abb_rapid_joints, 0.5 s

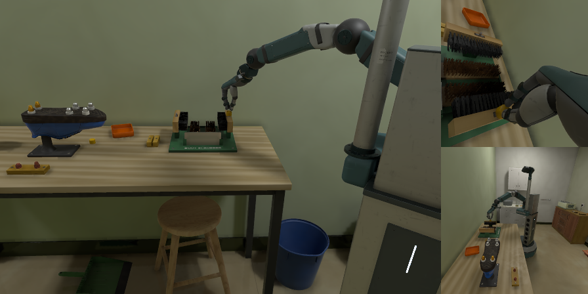R joints -82 55 58 30 0, 154 749 147, 0 0 -100, 15 99 0, 6, tips 16 35 125, 21 55 126, 4 57 125. Torso joints 588. Base. Camera -888 27 522, 74 54 -40, 60 -80 2
MoveAbsJ [-81.7,54.7,57.9,30.1,0.2], vmax, fine, tool0;
g_MoveTo 5.6;
Set_thumb [15.6,35.5,124.6];
Set_index [21.1,54.9,126.1];
Set_middle [3.8,57.3,125.3];
Set_torso [587.6];
Set_base [0.0,0.0,0.0];

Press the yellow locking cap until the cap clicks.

MoveAbsJ [-81.7,55.2,58.0,29.5,0.2], vmax, fine, tool0;
g_MoveTo 0.0;
Set_thumb [15.7,45.8,122.9];
Set_index [20.7,46.6,124.4];
Set_middle [3.8,50.7,125.3];
Set_base [0.1,0.0,0.0];
